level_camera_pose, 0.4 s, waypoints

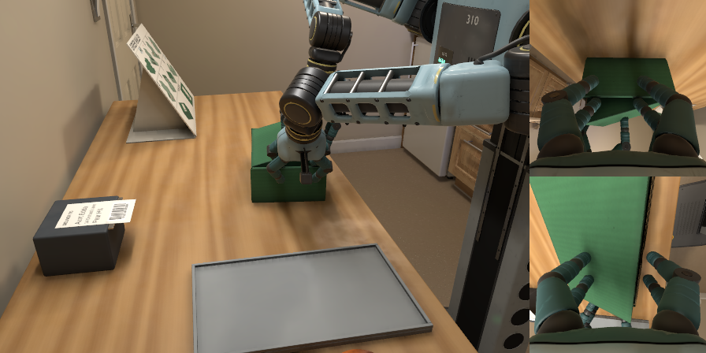R 81 340 883, -19 98 0, 98 19 2, 72, tips 19 -43 131, 19 46 131, -19 46 131, -19 -44 131. L 57 361 765, -2 81 59, -100 0 -3, 50, tips 19 33 131, 19 -33 131, -19 -33 131, -19 32 131. Base. Camera 1322, -1 44 90, 100 2 0
R520585471481598500598519502072t500500500i500500500m500500500r500500500 L514590441498581559400500497050t500500500i500500500m500500500r500500500 B500500500

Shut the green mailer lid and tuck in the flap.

R522588471500600500600500502074t500499500r500497500 L514587440498582557400500498043t500494500i500506500m500505500r500496500
